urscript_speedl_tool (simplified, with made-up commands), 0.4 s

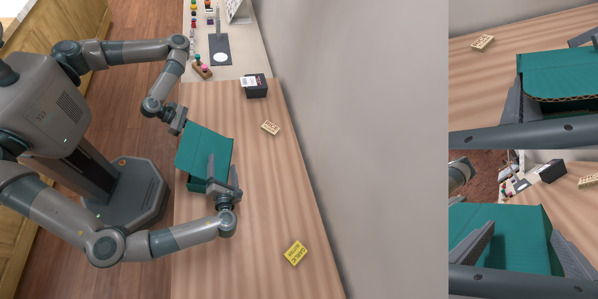R -4 763 390, -5 24 97, 78 61 -12, 100. L -71 768 536, 84 53 -13, -14 -3 -99, 2. Base. Camera 878, 0 86 51, 100 0 0

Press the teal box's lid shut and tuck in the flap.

right: speedl(in_tool([-0.003, 0.001, -0.001, 0.00, 0.00, 0.00]), a=5)
right: rq_move(56)
left: speedl(in_tool([0.000, 0.001, -0.001, 0.00, 0.00, 0.00]), a=5)
left: rq_move(255)
set_base([0.000, 0.000, 0.000])
